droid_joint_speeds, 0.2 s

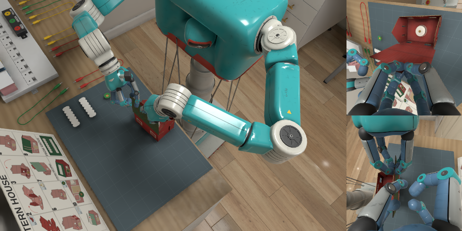R joints 67 22 -40 93 83 -76 116, 450 70 232, -2 71 -71, 72 -49 -50, 6, tips 0 0 123, 19 0 91, 0 19 91, -19 0 91. L joints 73 56 -56 111 101 -73 24, 428 112 209, 0 -47 -88, -72 61 -33, 0, tips 0 7 122, 7 0 122, 0 -7 123, -6 0 123. Torso joints 467. Base. Camera 707 453 1017, -35 -31 -88, -71 70 4

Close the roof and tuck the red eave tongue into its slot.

[-0.03, -0.02, -0.08, 0.20, -0.14, 0.03, 0.18, 0.95, 0.000, 0.000, 0.000, 0.000, 0.000, 0.000, 0.000, 0.000, 0.000, 0.000, 0.000, 0.000, 0.00, 0.00, 0.00, 0.00, 0.00, 0.00, 0.00, 1.00, 0.000, 0.000, 0.000, 0.000, 0.000, 0.000, 0.000, 0.000, 0.000, 0.000, 0.000, 0.000, 0.000, 0.000, 0.000, 0.00]
